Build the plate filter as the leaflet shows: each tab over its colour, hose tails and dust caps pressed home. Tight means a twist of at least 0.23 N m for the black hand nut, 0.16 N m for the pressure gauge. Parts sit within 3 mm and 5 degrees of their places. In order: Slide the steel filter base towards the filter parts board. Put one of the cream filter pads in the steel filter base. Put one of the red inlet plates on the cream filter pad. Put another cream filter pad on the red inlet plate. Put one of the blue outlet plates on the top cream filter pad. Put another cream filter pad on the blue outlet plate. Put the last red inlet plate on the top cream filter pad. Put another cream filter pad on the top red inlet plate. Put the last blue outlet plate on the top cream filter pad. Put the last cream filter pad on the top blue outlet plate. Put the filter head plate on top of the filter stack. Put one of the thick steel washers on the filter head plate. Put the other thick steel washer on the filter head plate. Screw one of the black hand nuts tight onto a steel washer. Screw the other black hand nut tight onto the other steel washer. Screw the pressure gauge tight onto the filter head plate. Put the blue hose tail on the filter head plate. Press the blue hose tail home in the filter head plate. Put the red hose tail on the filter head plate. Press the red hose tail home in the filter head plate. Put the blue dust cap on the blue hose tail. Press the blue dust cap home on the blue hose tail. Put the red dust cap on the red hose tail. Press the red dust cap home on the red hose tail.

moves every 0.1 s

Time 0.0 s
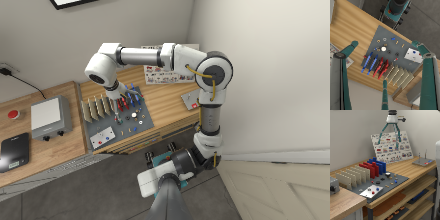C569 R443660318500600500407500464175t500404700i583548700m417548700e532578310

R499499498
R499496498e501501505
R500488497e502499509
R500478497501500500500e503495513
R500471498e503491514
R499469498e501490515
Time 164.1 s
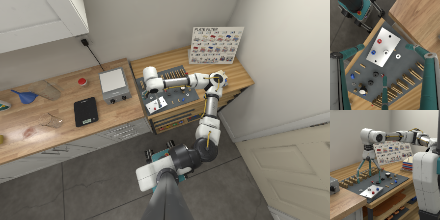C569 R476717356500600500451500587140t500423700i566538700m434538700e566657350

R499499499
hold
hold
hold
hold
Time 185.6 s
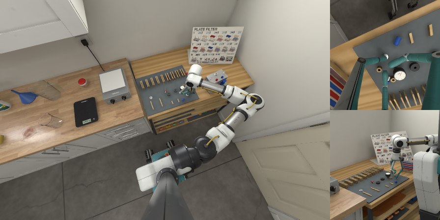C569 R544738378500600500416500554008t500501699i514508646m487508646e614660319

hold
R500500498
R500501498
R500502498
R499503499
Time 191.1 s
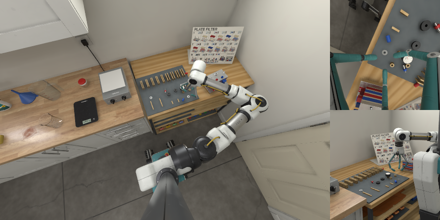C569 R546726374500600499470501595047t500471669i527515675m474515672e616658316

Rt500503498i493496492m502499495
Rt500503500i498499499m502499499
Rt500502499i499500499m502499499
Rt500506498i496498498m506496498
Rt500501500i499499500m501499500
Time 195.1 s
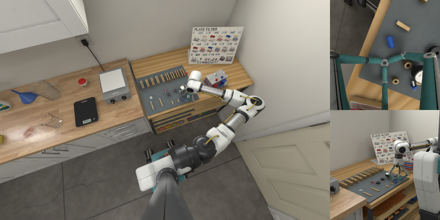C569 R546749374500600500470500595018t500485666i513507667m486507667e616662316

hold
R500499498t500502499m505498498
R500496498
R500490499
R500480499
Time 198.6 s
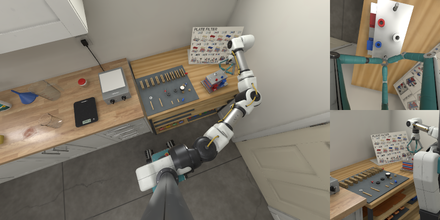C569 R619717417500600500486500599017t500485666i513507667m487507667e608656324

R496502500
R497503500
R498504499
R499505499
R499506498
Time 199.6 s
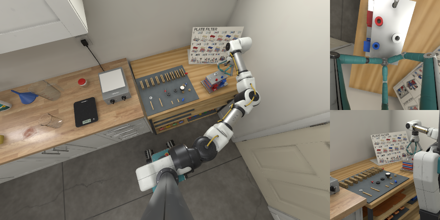C569 R619722418500600500486500599016t500486666i513507667m487507667e608658325

R499506498
R499506498
R499505498
R499504498
hold
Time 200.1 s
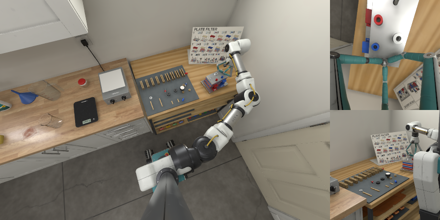C569 R619725418500600500486500599016t500486666i513507667m487507667e608658324

hold
hold
hold
Rt500502499i497498499m502498499
Rt500499500i499500500m501500500
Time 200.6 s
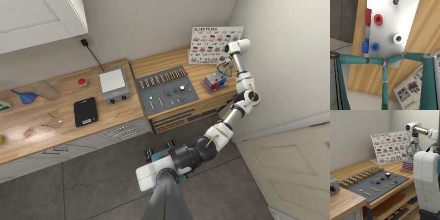C569 R619725418500600501486499599016t500486666i513507667m487507667e608659324

Ri501500500m499501500
Rt500498500i502501500m498501500
Rt500497500i503502500m497502500
Rt500497500i503502500m497502500
Rt500492501i507505500m492504500
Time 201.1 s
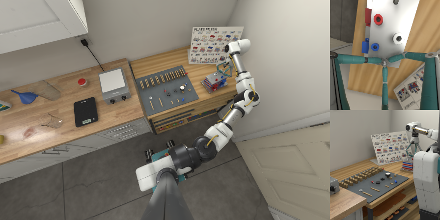C569 R619725418500600500486500599023t500482666i516508668m485509668e608659324

hold
Rt500495501
Rt500498501m499501500
R498495498
R498491498
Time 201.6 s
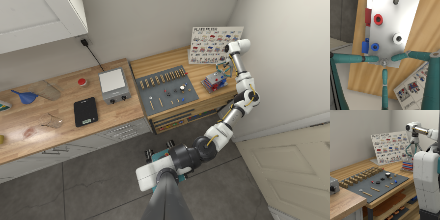C569 R619725418500600500486500599038t500475667i522513668m478513668e608659324

R493481496500496500500e497493505
R485470494500490500500
R471463489500481500500
R455462484500472500500
R440467480500466500500
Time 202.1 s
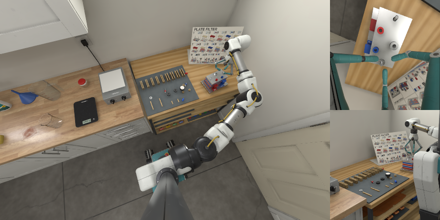C569 R612715415500600501471499596038t500475667i522513668m478513668e610656322

R429473477500462500500
R422478475499460500500
R420482474499460500500e500498499
R419486473499460500500e496496505
R419489473499461500500
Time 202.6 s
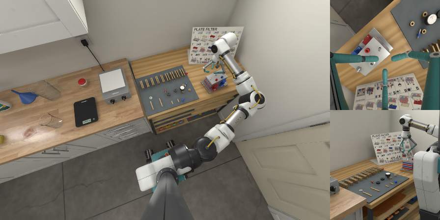C569 R583707407501600501427500568038t500475667i522513668m478513668e612655321

R419494473499461501500
R418498473499462501500
R418502473499462501500
R418505473500462501500
R418506473500462501500e477503522
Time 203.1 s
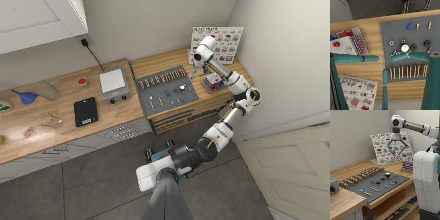C569 R552707397500600500403500523038t500475667i522513668m478513668e607655326

R418507473500463501500e473502524
R418507473499463500500e468502527
R418507474500463500500e466504527
R418508474500463500500e460505529
R418508474500463501500e458506528
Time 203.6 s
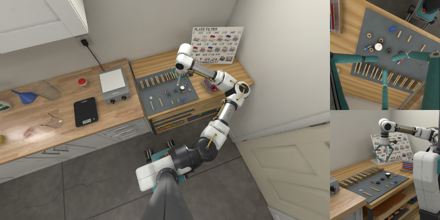C569 R521710388501600500404501474038t500475667i522513668m478513668e594656336

R418508473500463501500e453506528
R418509473500464501500e449507527
R419512474500466500500e447508525
R421517474500469500500e443510523
R424523475500473500500e445514519
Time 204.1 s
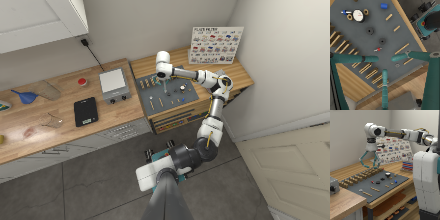C569 R490714378501600500426501432038t500475667i522513668m478513668e574658347

R427528476500477501500e447517515
R437528479500481501500e453515511
R451523483500486501500
R468515488500491501500
R483508493
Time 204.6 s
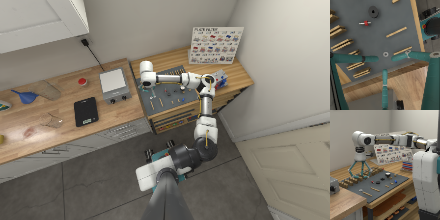C569 R469724372500600500444500417038t500475667i522513668m478513668e557663352

hold
hold
hold
hold
hold
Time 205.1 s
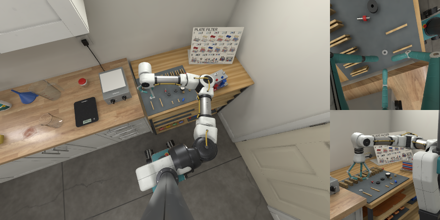C569 R466726371500600500447500415038t500475667i522513668m478513668e555664352

hold
R499508499t500501499i498499499m502499499
R499519499t500506497i493496496m507496496
R499538499t500501499i498499499m502499499
R499550499501500499500t500506498i493496498m506496498
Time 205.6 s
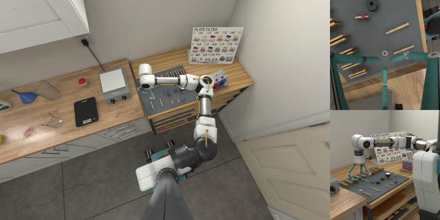C569 R466731371500600500447500415029t500478665i518510665m483510665e555666352

R499553498t500499502i502501502m498501502
R499546498
R499532498
R500519498
R500509498
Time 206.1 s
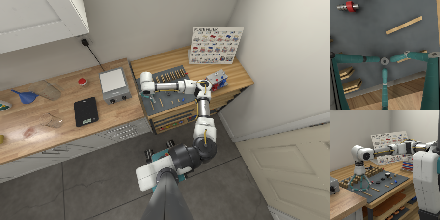C569 R466747371501600500447500415032t500478667i519511667m481511667e555675351

R499503499
hold
hold
hold
hold
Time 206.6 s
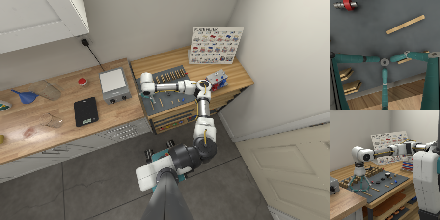C569 R466748371500600500447501415032t500478667i519511667m481511667e555675351

R500500498
R500501498
R500502499
R500502499
hold
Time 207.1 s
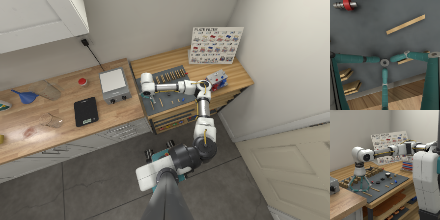C569 R466749371500600501447501415031t500478666i519511667m481511667e555676351

hold
Rt500498502
hold
hold
Rt500504502i496498501m504498501
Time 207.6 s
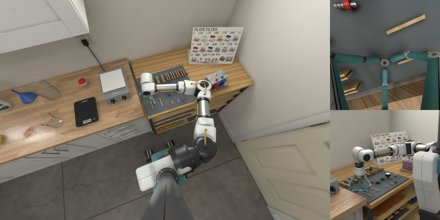C569 R466749371500600501447501415031t500478667i519511667m481511667e555676351

Rt500504501
R499501498t500504500i496498500m504498500
Rt500505501i495497500m505497500
Rt500504501
Rt500500501i499500500m504498500
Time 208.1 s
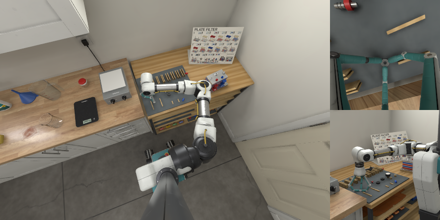C569 R466748371500600501447501416018t500484667i514508668m487508668e555675351

Rt500501499i497499498m502499498
Rt500503497i495497496m505497496
Ri495497497m504498497
Rt500503499
hold
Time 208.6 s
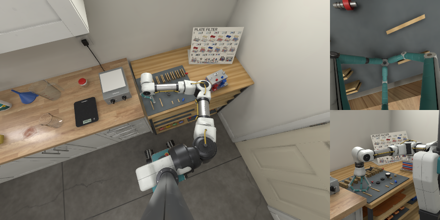C569 R465749371500600501447501415017t500486665i513507667m487507667e555676351

hold
R500499499i495497498m505498498
R500497499t500503499i494497497m506497497
R500490499
R501480499500501500500
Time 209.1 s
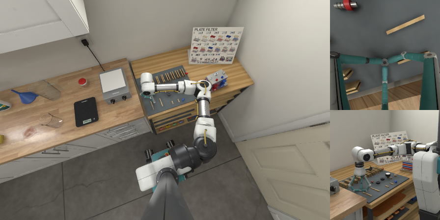C569 R466748371500600500447501415017t500486666i513507667m487507667e555675351

R505461500500503500500
R511445501500506500500
R523438504500510500500
R536440508500514500500
R552451511499519500500
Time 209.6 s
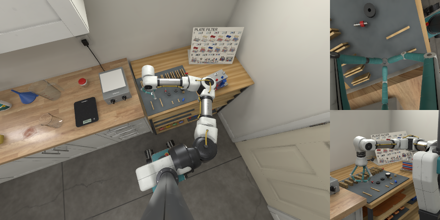C569 R472730372500600501439501421017t500486666i513507667m487507667e561667351

R565461515499523500500e555481486
R575471517499526500500e560484481
R580475518500528500500e563485476
R582478518500529499500
R583478519500529499500
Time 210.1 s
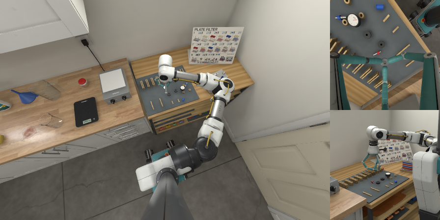C569 R499718379499600500416500445017t500486666i513507667m487507667e583660344

R583479519499529499500
R583479519499529500500
R583480518500529500500
R583480518500530500500t500504497
R584482518500530499500e538489467
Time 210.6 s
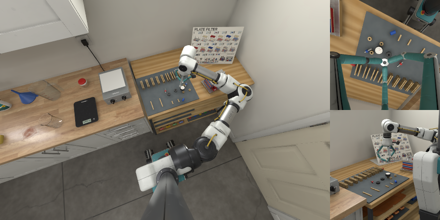C569 R531710387499600500402499481017t500486666i513507667m487507667e602657331

R583484519500531499500
R584488519500533499500
R584492519500534499500
R585497519500536499500
R584502519500537500500
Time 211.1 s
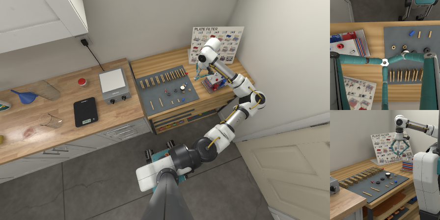C569 R563705395499600500403499525017t500486665i513507667m487507667e613654320

R579508517500536500500
R570514515500533499500
R552520510500525499500
R533524506501516499500
R516522503501509499500
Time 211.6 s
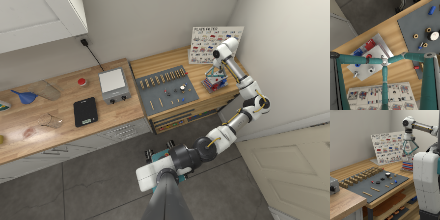C569 R588711400499600499421500561017t500486665i513507667m487507667e617655314

R507517500
R502509499
R500504499
hold
Rt500504498m505496497
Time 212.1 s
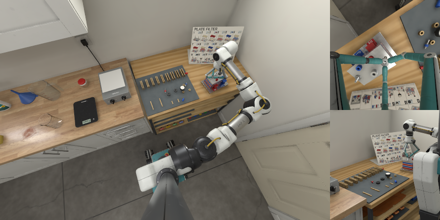C569 R590716401500600500423500564017t500486665i513507667m487507667e617656313

hold
hold
hold
hold
R499499499
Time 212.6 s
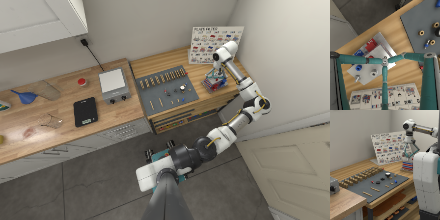C569 R590716401500600500423500564017t500486665i513507667m487507667e617656313

R498500500
R498502501
R498503501
R498505500501500499500
R499505499
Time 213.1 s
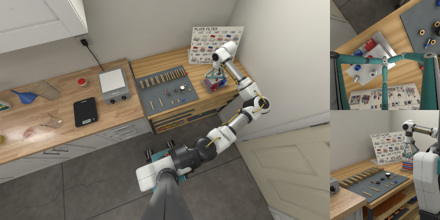C569 R590718402500600500423500564017t500486665i513507667m487507667e617656314

R499506498
R499506498
R499507498
R499506498
R499506498e499498502
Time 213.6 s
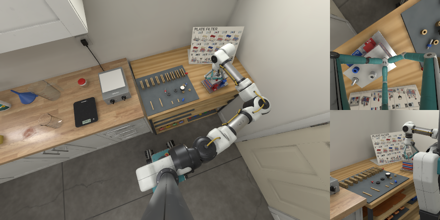C569 R590720402500600501423500564017t500486665i513507667m487507667e617657313

R499506499
R499506499
R499506499
R500506498
R500504498
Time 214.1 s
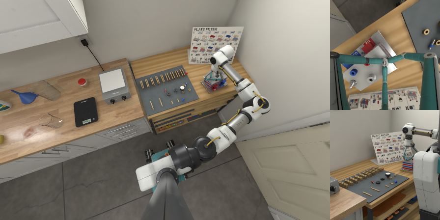C569 R590724402500600500423500564017t500486665i513507667m487507667e617657313

hold
hold
R499499499
hold
hold
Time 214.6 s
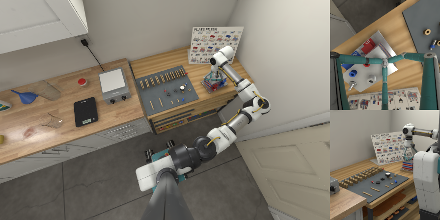C569 R590725402500600501423500564017t500486665i513507667m487507667e617657313

Rt500502499i497498499m502498499
Rt500501500i499500500m501500500
Rt500499500i501501500m499501500
Rt500498500i502501500m498501500
Rt500497500i503501500m497501500
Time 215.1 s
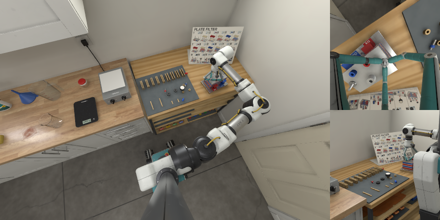C569 R590725402500600501423500564019t500485665i514508667m486508667e617657313

Rt500492501i506504500m493504500
Ri506504500
Rt500495501
Rt500498501
Rt500499501
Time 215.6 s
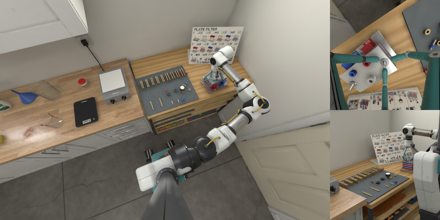C569 R590725402500600501423500564035t500476667i521512667m479512667e617657313

R499495498
R499490498
R499482498
R499473499
R499470499
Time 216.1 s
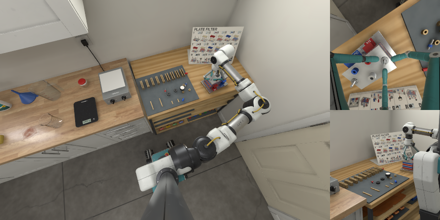C569 R590721402500600501423500564035t500476667i521512667m479512667e617657313

R499472499
R499479498
hold
hold
hold
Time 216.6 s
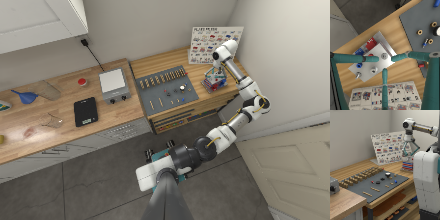C569 R590714402500600501423500564035t500476667i521512667m479512667e617656314

hold
Rt500500501i500500501m500501501
Rt500491510i507504510m493505510
Rt500469526i526515526m474515526
Rt500445529i547527529m453527529
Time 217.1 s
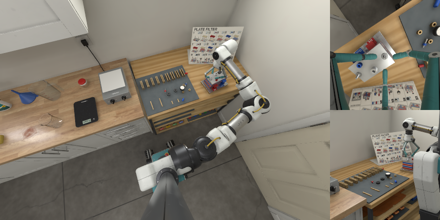C569 R590714402500600501423500564063t500461682i532519682m468519682e617656314

Rt500448518i550529518m450529518
Rm469518505
Rt500485500i513507500m487507500
hold
hold
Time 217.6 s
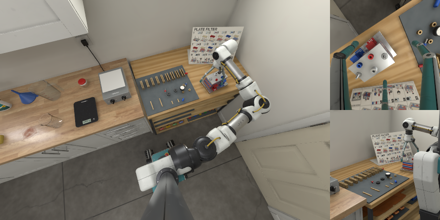C569 R590714402500600501423500564175t500404700i584548700m417548700e617656314

R500494499t500503500i497499500m502499500
R498488498500498500500t500509500i493496500m507496500
R492479497500493500500t500511500i490494500m510495500
R483473495500485500500t500511500i490495500m509495500
R468472493500473500500t500511500i491495500m509495500
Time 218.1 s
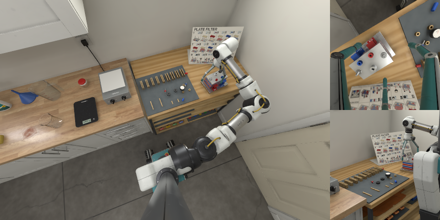C569 R588710402500600501420500559154t500417700i572542700m427542700e616655315

R454476490500462500500t500510499i491495499m509495499
R440487487500452500500t500510499i491494499m509495499
R431496485500447500500t500511500i490494500m509494500
R424504483500444500500t500513500i489494500m511494500e484502519
R422509483499444500500t500513500i489494500m511494500e482503520
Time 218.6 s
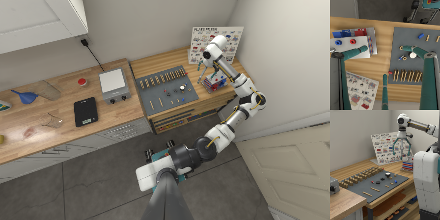C569 R566705398500600501400500503117t500436700i556532699m443533700e612655320

R421512482499444500500t500512500i489494500m510494500e479504522
R422513483500445500500t500512500i489494500m511494500e476506524
R424517483500448500500t500512500i489494500m511494500e474507525
R426521483500451501500t500512500i490494500m510494500e472510525
R431527484500458501500t500512500i490494500m510494500e474511522
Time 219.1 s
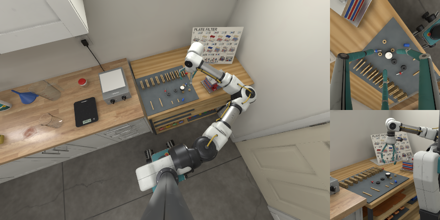C569 R537711392500600500423501436077t500457699i539523699m460523699e602657330

R439530486500465501500t500512500i490494500m510494500
R453528488500475500500t500505500i490494500m510494500
R467522492500483500500t500505500i496498500m504497500
R481514494t500504500i497498500m504497500
R491507497500496501500t500505499i495497499m505497499
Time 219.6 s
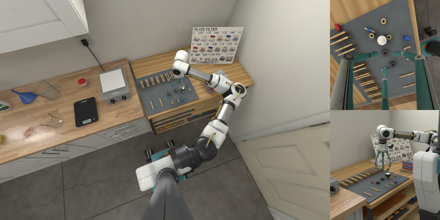C569 R520721388500600500450500414050t500469699i527516699m472516699e595661336

Rt500513497i483490496m517490496
Rt500502500i498499500m503499500
Rt500496501i505503501m496503501
Ri509505502m492505502
hold
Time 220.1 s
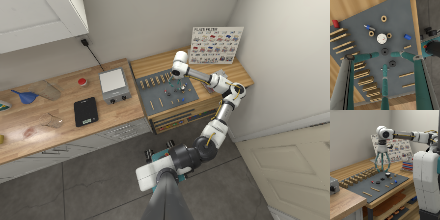C569 R519722388499600500451500413043t500472699i524514699m476514699e594661337

hold
hold
R499506498
R499515498
R500529498500500499500
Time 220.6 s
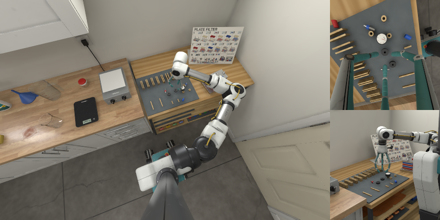C569 R519723388499600500450500413045t500471699i525515699m475515699e594662336

R500538499
R500540499
R500535499
R500524498
R499514499
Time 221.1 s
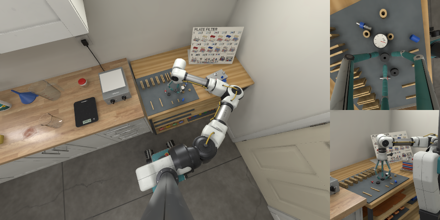C569 R519738388500600500450500413045t500471699i525515699m475515699e594667336

R499507498
hold
hold
hold
hold
